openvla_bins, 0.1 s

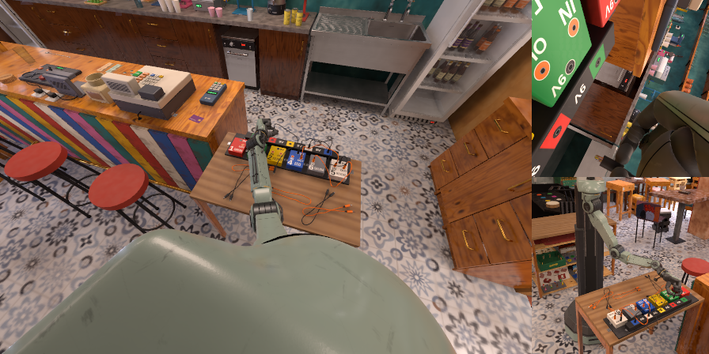R 49 -274 995, 75 -28 59, -61 -64 47, 0, tips 23 42 129, 26 66 131, 8 54 76, -13 52 67. Base. Head 38 57. Camera 817, 0 -55 -84

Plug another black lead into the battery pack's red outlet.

128 128 129 128 128 128 0 128 128 128 128 128 128 128 128 128 128 128 128 128 128 128 128 128
